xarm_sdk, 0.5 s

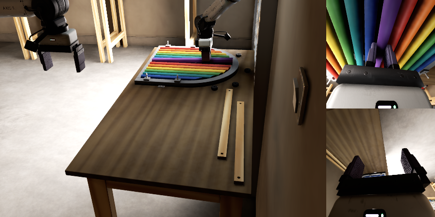R 443 73 298, 0 0 -100, 0 -100 0, 94. L -265 398 51, 0 5 -100, 100 0 0, 21. Base. Camera 1254 589 669, -83 -23 -50, -24 97 -6
right.set_servo_cartesian([442.7, 73.4, 297.8, 180.0, 0.0, 0.0])
right.set_gripper_position(850)
left.set_servo_cartesian([-265.0, 398.0, 51.4, 180.0, -2.7, 90.0])
left.set_gripper_position(192)
base.move(0.0, 0.0, 0.0)

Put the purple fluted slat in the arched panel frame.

right.set_servo_cartesian([442.6, 73.7, 297.8, 180.0, 0.0, 0.0])
left.set_servo_cartesian([-264.9, 391.8, 45.0, 180.0, -2.6, 90.0])
left.set_gripper_position(2)
base.move(0.1, 0.0, 0.0)
